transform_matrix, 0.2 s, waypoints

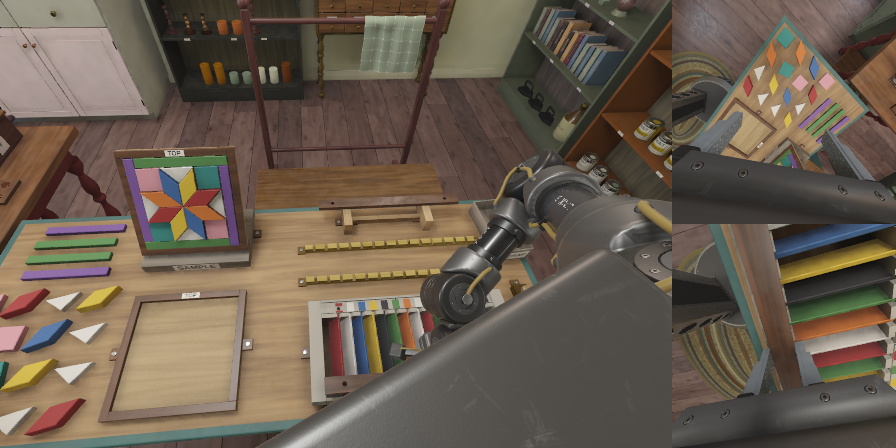R 182 -253 75, 0 0 -100, 92 -39 0, 31. L 640 516 431, -2 -1 -100, 99 11 -2, 110. Camera 141 5 803, 52 -30 -80, -46 -89 3
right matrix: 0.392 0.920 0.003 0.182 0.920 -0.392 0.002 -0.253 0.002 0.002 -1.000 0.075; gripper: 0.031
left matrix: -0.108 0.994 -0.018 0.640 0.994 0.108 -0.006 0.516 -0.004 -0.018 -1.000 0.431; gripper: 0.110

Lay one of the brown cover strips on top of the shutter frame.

right matrix: 0.390 0.921 0.008 0.182 0.921 -0.390 0.016 -0.254 0.018 0.001 -1.000 0.068; gripper: 0.000
left matrix: -0.114 0.993 -0.017 0.640 0.994 0.113 -0.006 0.516 -0.004 -0.018 -1.000 0.429
